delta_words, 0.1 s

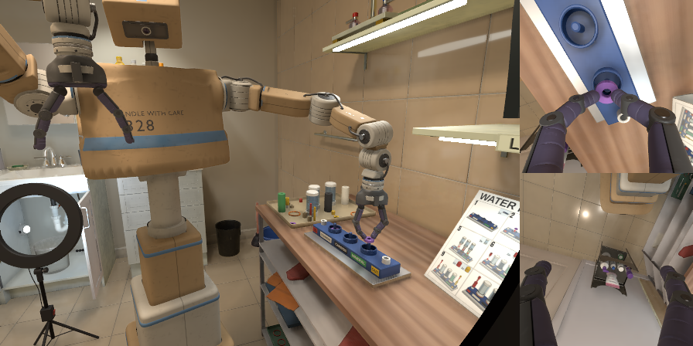R -332 46 539, 0 100 0, 86 0 52, 126, tips 0 -74 146, 0 74 147. L 328 378 798, 0 100 0, 100 0 -1, 13, tips 0 14 147, 0 -16 147. Base. Camera 1286, 0 22 98, 100 2 0

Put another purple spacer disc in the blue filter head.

R right 0 L down 9 close 13t500490496i500517493 B500500500
